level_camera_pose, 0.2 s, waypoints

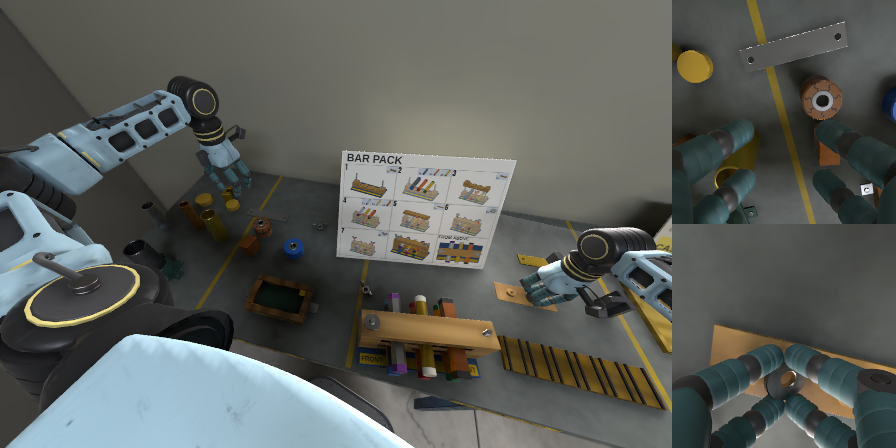R 509 552 228, 6 100 0, -100 6 -1, 0, tips 19 -8 129, 19 8 130, -19 8 129, -19 -7 130. L -279 397 473, 0 100 0, 88 0 -48, 38, tips 19 27 131, 19 -26 131, -19 -27 131, -19 27 132. Base. Head 29 50. Camera 577, 0 76 65, 100 0 0
R627638307506600500400506499000t500500500i500500500m500500500r500500500 L430599368500600500588500452038t500500500i500500500m500500500r500500500 B500500500 E500500

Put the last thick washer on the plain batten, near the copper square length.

R627636307t500502499i500495498m500496498r500505498
